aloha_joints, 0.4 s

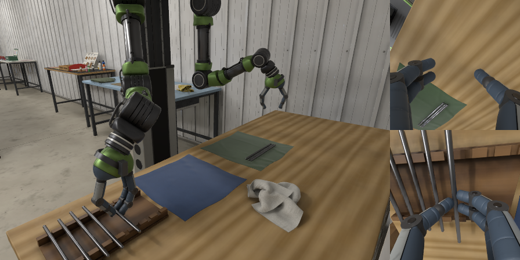R joints 33 20 78 -39 -72 -120, 510 -590 911, 0 -10 -100, -1 100 -10, 3, tips 0 -10 145, 12 10 146, -12 10 146. L joints 7 -7 125 -18 -81 -155, 450 296 983, 0 0 -100, 82 57 0, 60, tips 0 39 146, 12 -38 147, -12 -38 147. Torso joints 718. Base. Camera 980 -808 1279, -65 68 -34, 73 69 -1
[0.115, -0.128, 2.176, -0.314, -1.413, -2.698, 0.47, 0.000, 0.039, 0.146, 0.012, -0.038, 0.147, -0.012, -0.038, 0.147, 0.574, 0.349, 1.354, -0.674, -1.264, -2.091, 0.02, 0.000, -0.010, 0.145, 0.012, 0.010, 0.146, -0.012, 0.010, 0.146, 0.718, 0.000, 0.000, 0.000]

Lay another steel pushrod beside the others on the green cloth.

[0.116, -0.128, 2.176, -0.314, -1.413, -2.698, 0.47, 0.000, 0.039, 0.146, 0.012, -0.038, 0.147, -0.012, -0.038, 0.147, 0.455, 0.260, 1.596, -0.599, -1.374, -2.246, 0.00, 0.000, 0.001, 0.140, 0.012, 0.001, 0.142, -0.012, 0.002, 0.143, 0.718, 0.000, 0.000, 0.000]
